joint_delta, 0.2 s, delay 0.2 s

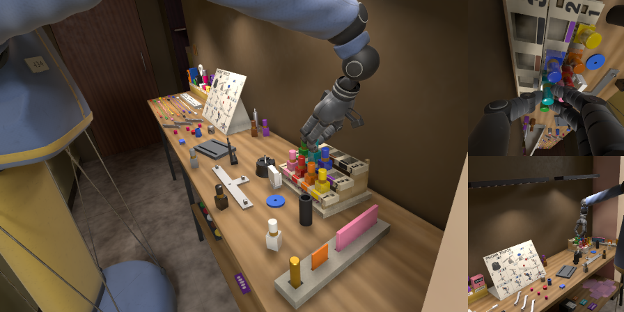R joints 101 29 -127 64 -55 50 -67, 929 -227 973, -20 44 -88, -93 -36 3, 10, tips 0 -16 175, 15 17 178, -15 15 178. Torso joints 764. Base. Camera 638 -932 1323, 5 89 -45, 98 -12 -13

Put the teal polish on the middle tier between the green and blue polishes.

R491499500496506496499490t500517493i500484494m500486495 B500500500
